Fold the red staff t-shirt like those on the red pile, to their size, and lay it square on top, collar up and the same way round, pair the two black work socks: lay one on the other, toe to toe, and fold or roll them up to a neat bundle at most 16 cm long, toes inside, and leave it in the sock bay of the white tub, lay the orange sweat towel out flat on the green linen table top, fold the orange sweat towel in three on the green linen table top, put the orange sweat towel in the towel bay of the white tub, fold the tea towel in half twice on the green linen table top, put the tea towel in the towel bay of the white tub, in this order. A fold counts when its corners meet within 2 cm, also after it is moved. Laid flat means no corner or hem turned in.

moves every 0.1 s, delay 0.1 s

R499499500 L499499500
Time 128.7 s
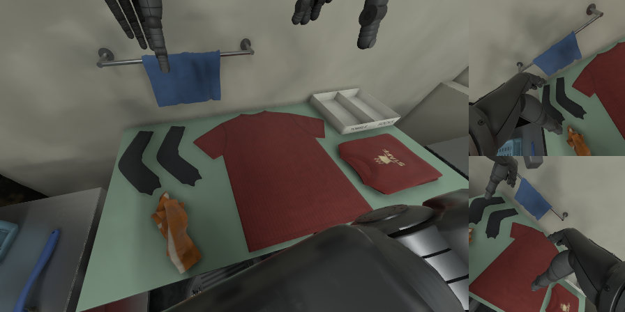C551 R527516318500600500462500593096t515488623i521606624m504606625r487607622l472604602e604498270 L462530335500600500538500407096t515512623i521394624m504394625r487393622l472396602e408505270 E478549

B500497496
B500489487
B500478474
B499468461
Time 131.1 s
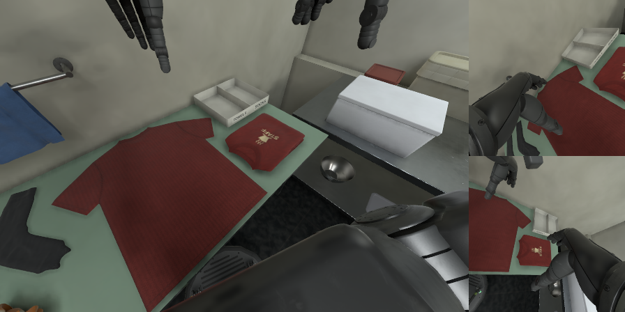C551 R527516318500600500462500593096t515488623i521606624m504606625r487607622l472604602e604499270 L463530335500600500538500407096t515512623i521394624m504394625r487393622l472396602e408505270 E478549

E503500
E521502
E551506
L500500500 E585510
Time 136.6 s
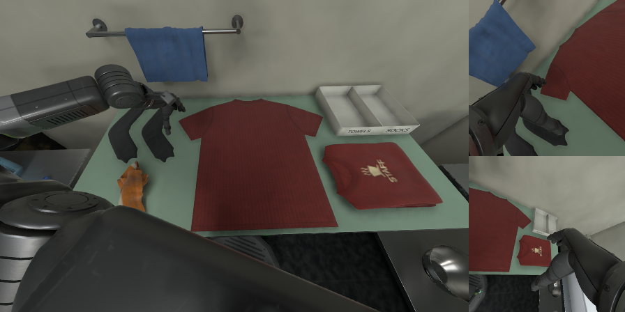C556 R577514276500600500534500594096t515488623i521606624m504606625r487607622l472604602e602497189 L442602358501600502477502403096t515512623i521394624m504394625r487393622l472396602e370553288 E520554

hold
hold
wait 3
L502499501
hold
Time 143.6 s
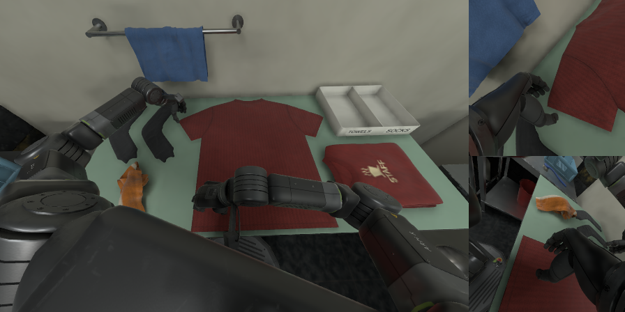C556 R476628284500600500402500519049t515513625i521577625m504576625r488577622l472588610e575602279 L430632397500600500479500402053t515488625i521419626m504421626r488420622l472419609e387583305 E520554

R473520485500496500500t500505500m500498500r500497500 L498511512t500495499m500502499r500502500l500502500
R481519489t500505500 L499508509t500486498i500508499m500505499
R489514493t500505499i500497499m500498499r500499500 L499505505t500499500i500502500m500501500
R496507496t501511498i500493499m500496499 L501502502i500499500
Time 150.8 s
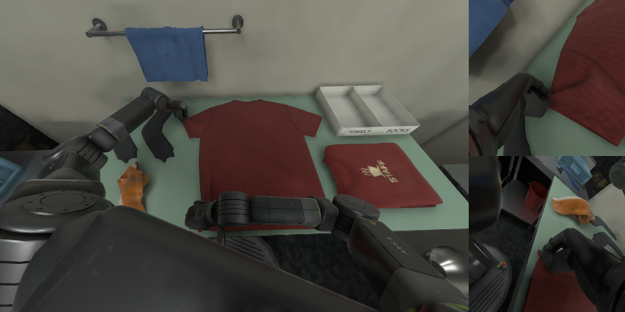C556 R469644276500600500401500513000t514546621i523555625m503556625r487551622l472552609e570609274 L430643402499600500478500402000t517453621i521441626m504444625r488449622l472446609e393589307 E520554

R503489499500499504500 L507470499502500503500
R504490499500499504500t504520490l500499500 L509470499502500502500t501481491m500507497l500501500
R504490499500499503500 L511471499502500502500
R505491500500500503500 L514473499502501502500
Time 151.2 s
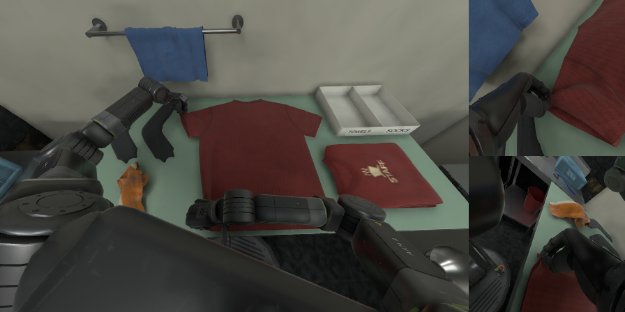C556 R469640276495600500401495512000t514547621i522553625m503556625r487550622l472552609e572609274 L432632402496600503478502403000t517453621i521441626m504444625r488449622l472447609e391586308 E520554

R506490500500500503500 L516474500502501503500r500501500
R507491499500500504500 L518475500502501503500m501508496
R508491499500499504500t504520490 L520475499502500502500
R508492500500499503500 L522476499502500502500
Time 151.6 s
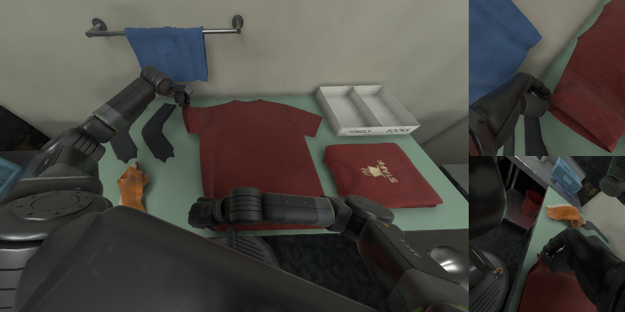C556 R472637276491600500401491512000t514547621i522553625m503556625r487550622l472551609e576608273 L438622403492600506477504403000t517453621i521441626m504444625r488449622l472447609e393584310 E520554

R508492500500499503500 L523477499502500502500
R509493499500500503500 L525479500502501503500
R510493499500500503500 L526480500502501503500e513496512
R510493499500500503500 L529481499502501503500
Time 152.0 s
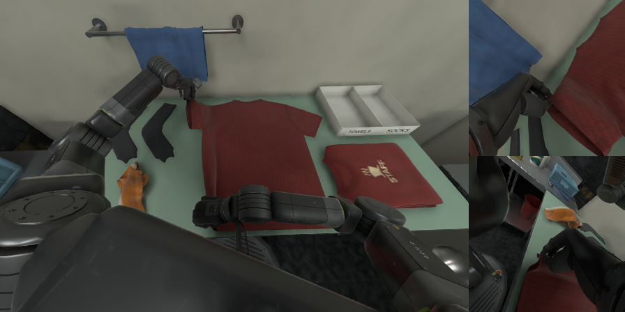C556 R474634276487599500401487511000t514547621i522553625m503556625r487550622l472551609e580607272 L447614403489599509476506403000t517453621i521441626m504444625r488449622l472447609e397584314 E520554

R511493500500499504500 L529482499502500502500
R511494500 L531484499502500502500
R511494500500499503500 L532484500502500502500
R511495499500500503500 L533486500503501503500
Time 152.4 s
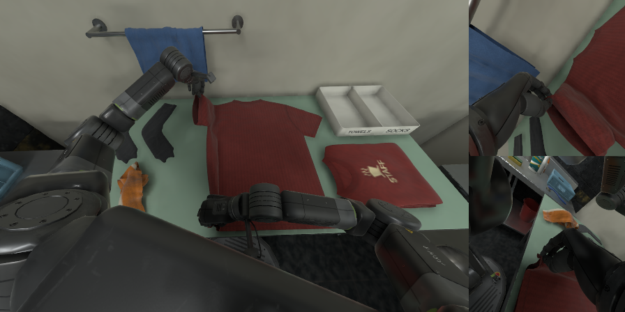C556 R478632277482598499402483510000t514547621i522553625m503556625r487550622l472551609e586606270 L458608403486598511475508403000t517453621i521441626m504444625r488449622l472447609e404583320 E520554

R512496499500500504500 L533488500
R513496499500500504500 L535490499502501503500
R513496500501500503500 L535491499502500503500
R513497500501499503500 L536493499503500503500
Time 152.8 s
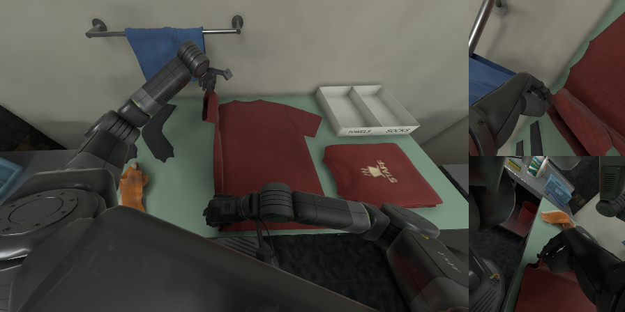C556 R482630277478597499403478510000t514547621i522553625m503556625r487550622l472551609e591605267 L470604404483597514474509404000t517453621i521441626m504444625r488449622l472447609e413583325 E520554

R512497499500499503500 L535495500503500502500
R513498499500499503500m501491496 L535497499502501502500
R513499499500500504500 L536498499502500502500
R513500499500500504500 L536500499502500503500
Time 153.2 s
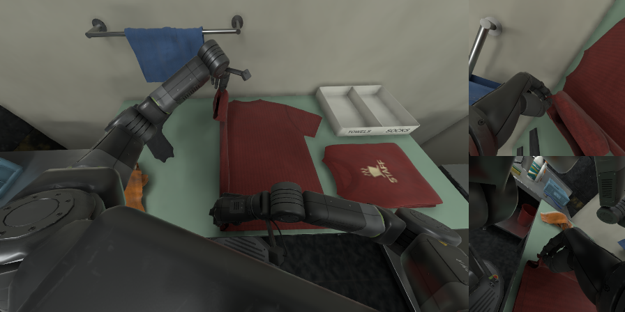C556 R486630277474597500404475509000t514547621i522553625m503556625r487550621l472551609e597603263 L482603404480597517474511404000t517453621i521441626m504445625r488449622l472447609e424584329 E520554

R513500499500500503500 L536502499503501503500
R512500500500499503500r500499500 L535503499503501503500e527498506
R511501500500499503500i498486494 L532505499e526498505
R508501500 L522504499501500501500
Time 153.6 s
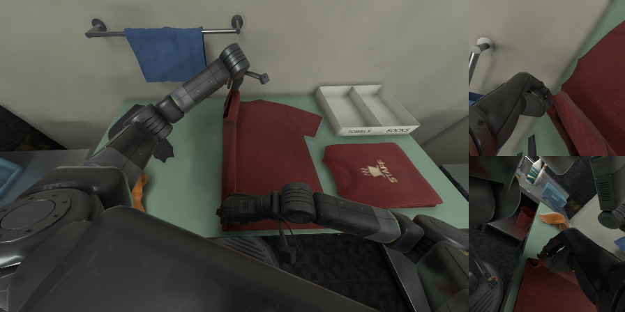C556 R491630277469595499405469508000t514547621i522553625m503556625r487550622l472551609e603601259 L497604404476595520472513405000t517453621i521441626m504445625r488449622l472447609e435583331 E520554

hold
Ri497490495 L502499499501500500500
hold
hold
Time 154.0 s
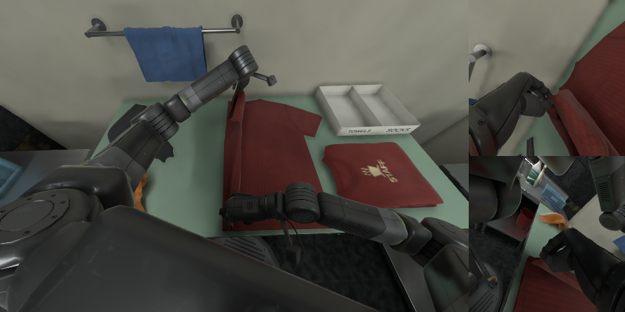C556 R492630277468595499405468508000t514550620i523550624m503556625r487549621l472551609e605600257 L501605404476595521473514405000t517453621i521441626m504445625r488449622l472447609e440583332 E520554

hold
hold
R500500498
R499500498
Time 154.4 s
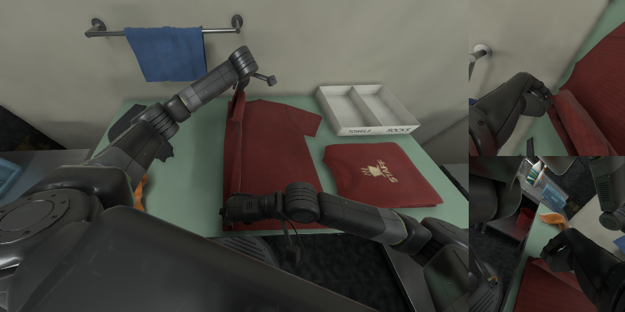C556 R492630277468595499405468508000t514550620i522550624m503556625r487549621l472551609e605600257 L501605404476595521472514405000t517453621i521441626m504445625r488449622l472447609e440583332 E520554

hold
hold
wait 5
R504500499500500502500 L512503499501500501500
R508502499500500503500 L523507499501500502500
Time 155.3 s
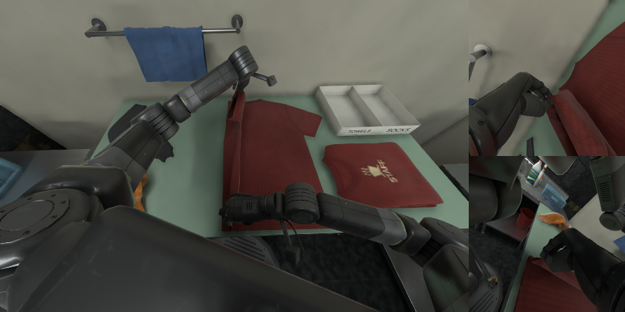C556 R492630277468595499405468508000t514550620i522550624m503556625r487549621l472551609e605600257 L501605404476595521472514405000t517453621i521441626m504445625r488449622l472447609e440583332 E520554

R512503500500500503500 L532511499502501503500
R512504499500499503500 L531511499502501503500
R510504499500499503500 L529513500503501502500
R509504499500499503500e510493491 L526515500503500502500
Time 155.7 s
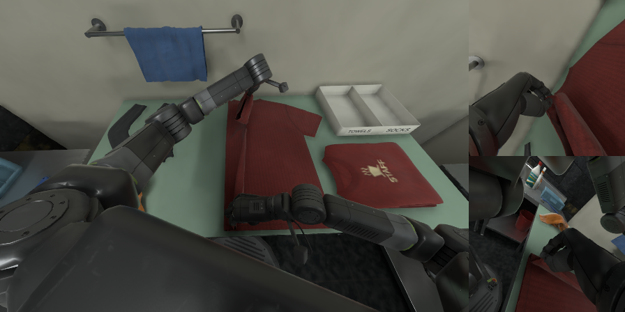C556 R496632277464593499407464507000t514550620i522550624m503556625r487549621l472551609e608599253 L512609404472593523471515405000t517453621i521441626m504445625r488449622l472447609e449583332 E520554

R508504500500500503500e509493491 L525517499503500502500
R508505501501500504500e508495491 L524518499502500502500
R507506500500500504500 L522519499502501502500
R507507499500499503500 L520520499502501503500
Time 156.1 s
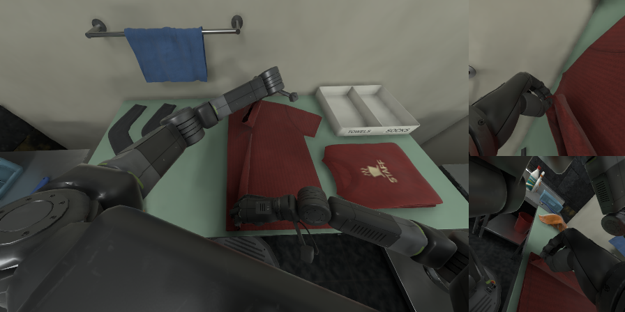C556 R499634278460592499409460507000t514550620i522550624m503556625r487549621l472551609e612597250 L521616405470592526471517406000t517453621i521441626m504445625r488449622l472447609e459584330 E520554

R506506499500499503500 L517521499503501503500
R505507499500499503500 L516522499
R505507500500500503500 L513524499502500502500
R504507500500500503500 L511524499502500502500
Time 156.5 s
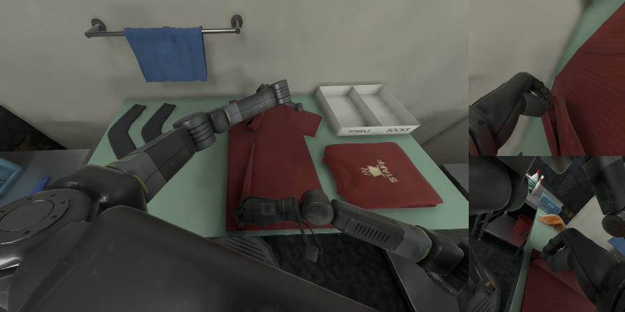C556 R501636277456590498410456506000t514550620i522550624m503556625r487549621l472551609e613597246 L528625405467590529469518407000t517453621i521441626m504445625r488449622l472447609e467586328 E520554

R503508500500500503500 L509525499503500502500
R502508499500499503500 L507525499503501502500
R501508499500499503500 L505525499502501502500
R501507499500499503500 L502524499502501502500e512500495
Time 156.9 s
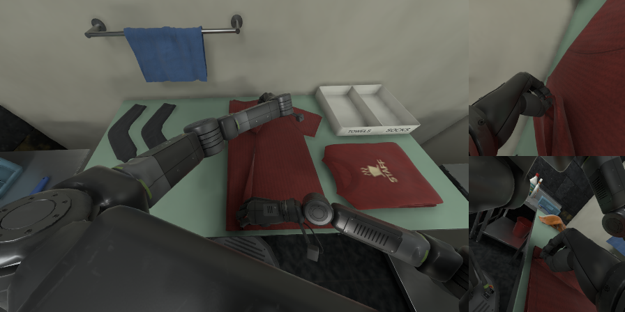C556 R503639278452588498412452505000t514550620i522550624m503556625r487549621l472551609e613598243 L532635405464588532468520407000t517453621i521441626m504445625r488449622l472447609e474588324 E520554

R500505499 L501516499
R499502500
L499499500500500500500
hold
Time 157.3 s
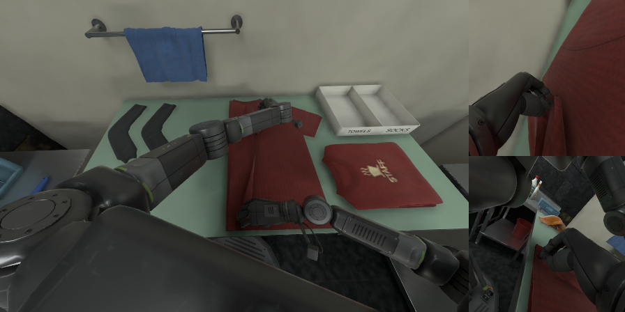C556 R503641278450587498413450505000t514550620i522550624m503556625r487549621l472551609e613600241 L532641405463587533467521408000t517453621i521441626m504445625r488449622l472447609e477588323 E520554

hold
hold
R499499499
hold
R498499499 L498499500
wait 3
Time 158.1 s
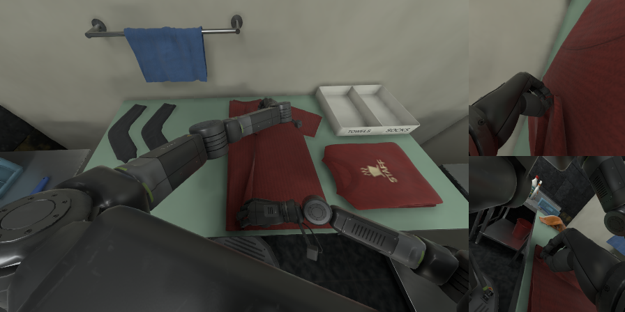C556 R503641278450587498413450505000t514550620i522550624m503556625r487549621l472551609e613600241 L532641405463587533467521408000t517453621i521441626m504445625r488449622l472447609e477588323 E520554

L498499499
R499499500
hold
hold
hold
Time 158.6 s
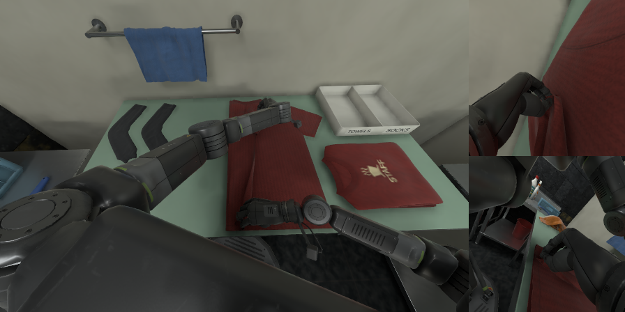C556 R503641278450587498413450505000t514550620i522550624m503556625r487549621l472551609e613600241 L532641405463587533467521408000t517453621i521441626m504445625r488449622l472447609e477588323 E520554

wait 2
R498498499 L498496500
R498497499 L497492500499499499500
R496495499500501499500 L493485501
R495493500500501498500 L490479501498499499500
R494491500500501497500 L487475501497499498500
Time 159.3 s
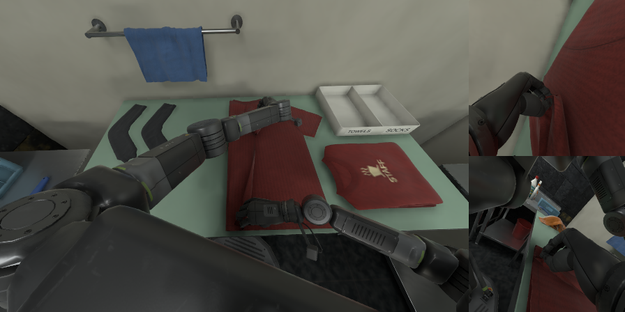C556 R502641278450587498413450505000t514550620i522550624m503556625r487549621l472551609e613600242 L531639405463587532468520408000t517453621i521441626m504445625r488449622l472447609e475588324 E520554

R494490500 L486473501497499498500
R493491499500500498500e500493511 L485473501497499498500
R493491499500501498500e499494512 L484474501497499498500
R493491499500501497500 L483474501497499498500
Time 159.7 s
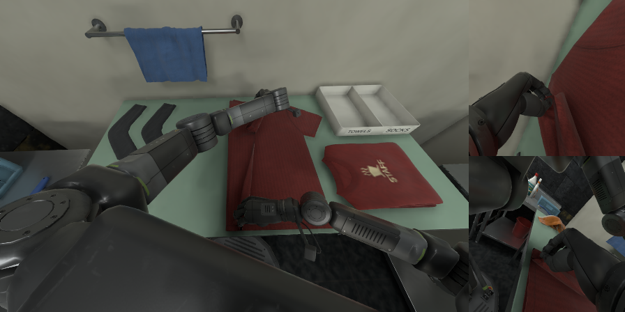C556 R500638278453588498412453506000t514550620i522550624m503556625r487549621l472551609e613598245 L526629406465589528469518406000t517453621i521441626m504445625r488449622l472447609e468586327 E520554

R493492500500501497500 L482474500498499498500
R492492500500500497500 L482472500498499497500
R491492499500500497500 L481472500498499497500
R491492499500500497500 L480472500498499497500
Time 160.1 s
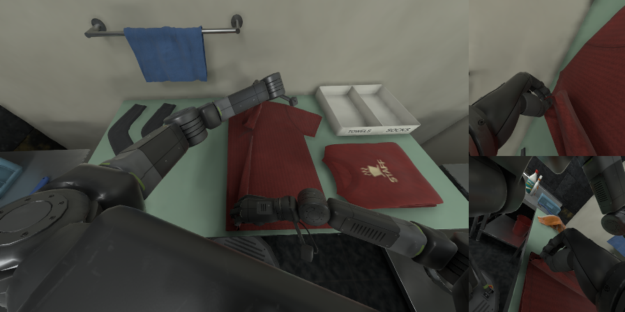C556 R498634278456590498410457507000t514550620i522550624m503556625r487549621l472551609e612596249 L520619406467591525471516406000t517453621i521441626m504445625r488449622l472447609e460584330 E520554

R491492499500500497500 L479472500498500498500
R491491499500500497500 L479472500498500498500e480489506
R491492499500501497500 L479472500498499498500
R491492499501501497500 L478473500499499497500
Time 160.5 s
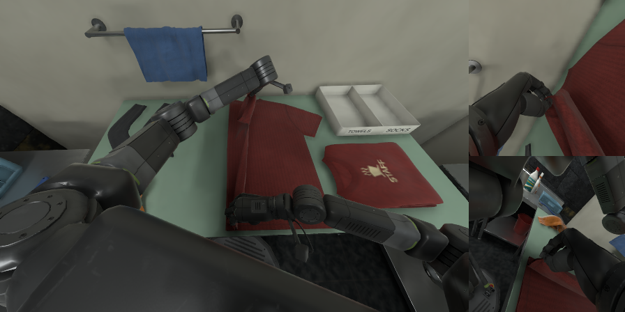C556 R495632278460592498409460507000t514550620i522550624m503556625r487549621l472551609e609597254 L513609406470593523472514405000t517453621i521441626m504445625r488449622l472447609e453581332 E520554

R491493499501500497500 L477475500498499497500
R490493499500500497500 L476477500
R490494499500500497500 L477478500498500498500
R490495499500501497500 L476481499498499497500
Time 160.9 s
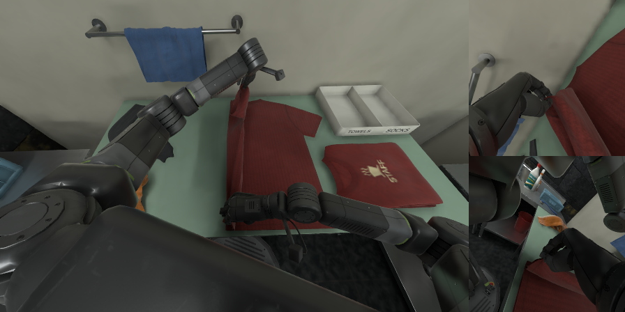C556 R492629278464593499407464507000t514550620i522550624m503556625r487549621l472551609e606598258 L504600406473594520473513404000t517453621i521441626m504445625r488449622l472447609e445578334 E520554

R491495499500501497500 L476483499498499497500
R491496498500500497500 L476488498498499498500
R491498498500500497500 L476492498498500498500
R491499499500500497500 L476496499499500498500
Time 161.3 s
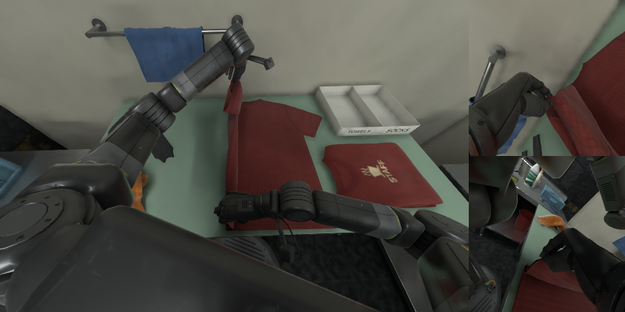C556 R488628278468595499406468508000t514550620i522550624m503556625r487549621l472551609e602599261 L495594406477596518475512404000t517453621i521441626m504445625r488449622l472447609e438576334 E520554

R491501499500501497500 L476499499499500498500
R491502499500501497500 L475504498498499498500e477502495
R492504498 L475508498498499498500
R492505498500501498500 L475512498498499498500
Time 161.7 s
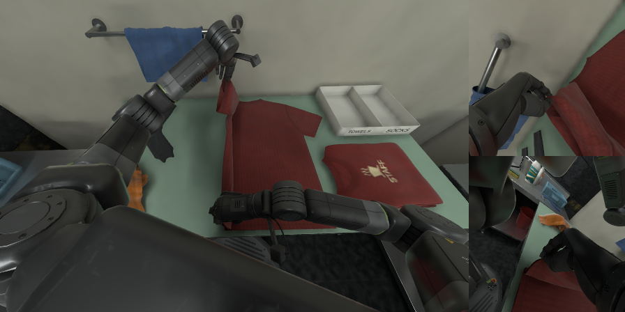C556 R485628277471596499405472509000t514550620i522550624m503556625r487549621l472551609e598601265 L486594406479597516475510404000t517453621i521441626m504445625r488449622l472447609e430577332 E520554

R493505498 L477513498
R495503498500500498500 L483510498499500499500
R497502499 L489506498
hold
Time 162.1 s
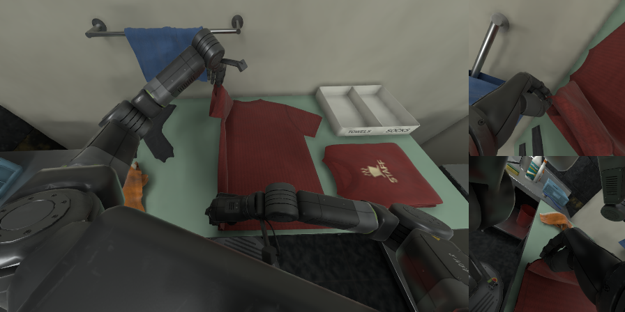C556 R483630277473596499404474510000t514550620i522550624m503556625r487549621l472551609e595602266 L478598406481597514476509403000t517453621i521441626m504445625r488449622l472447609e422580330 E520554

L499500499
hold
hold
hold
